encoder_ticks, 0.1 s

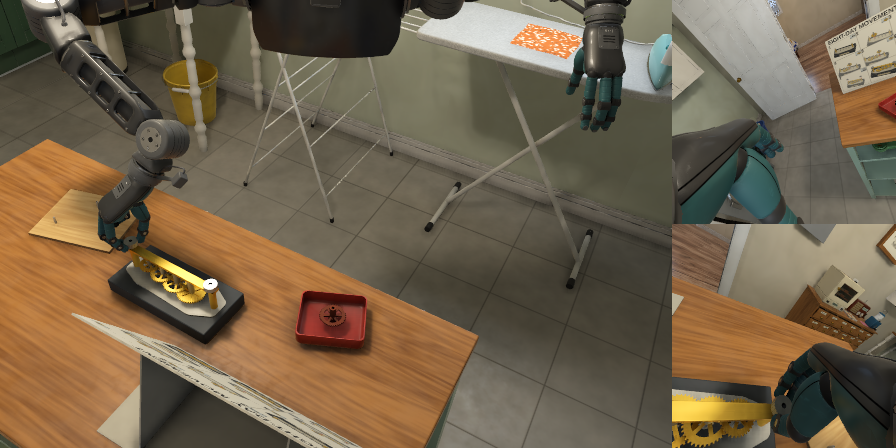R joints 91 61 -115 113 -133 84 -59, 503 -355 105, 0 1 -100, 53 -85 -1, 18, tips 14 31 124, 24 63 125, 6 64 125, -10 43 56. L joints 55 121 -44 127 103 -56 17, 381 467 377, 0 0 -100, -100 0 0, 96, tips 15 12 123, 21 -106 124, 4 -106 125, -13 -107 122. Torso joints 494. Base. Camera 1291 45 906, -73 0 -68, -3 100 3
3086,2746,737,3339,531,3005,1374,18,14,31,124,24,63,125,6,64,125,-10,43,56,2677,3428,1551,3498,3221,1415,2236,96,15,12,123,21,-106,124,4,-106,125,-13,-107,122,494,0,0,2048

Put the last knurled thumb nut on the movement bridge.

3048,2642,792,3212,699,3169,1635,3,17,48,118,23,55,123,5,56,122,-10,43,56,2678,3429,1549,3499,3221,1417,2236,96,15,12,123,21,-106,124,4,-106,125,-13,-107,122,495,0,0,2048
